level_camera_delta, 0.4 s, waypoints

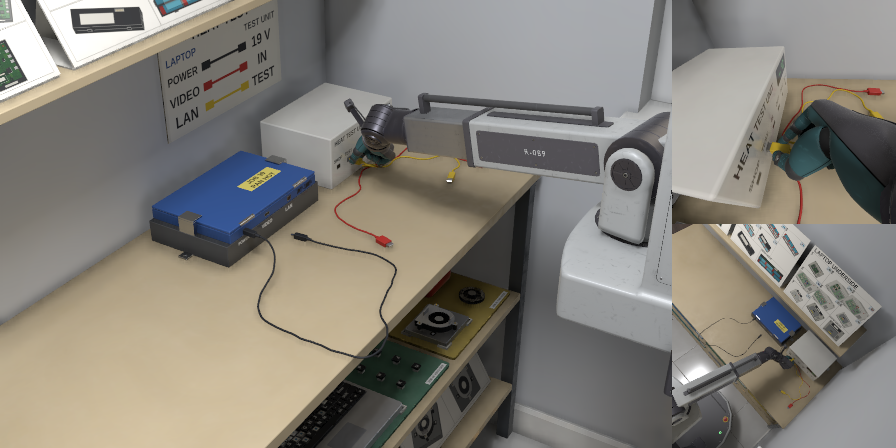R 27 1016 2024, -56 76 33, 64 14 75, 0, tips 15 37 121, 16 60 122, 7 33 70, -8 29 64, -17 31 57. Base. Camera 1074, -1 51 86, 100 2 0

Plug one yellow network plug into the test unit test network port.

R494500503501499499500t508534480i507463481m500499501r500500499l500500501 B501500500
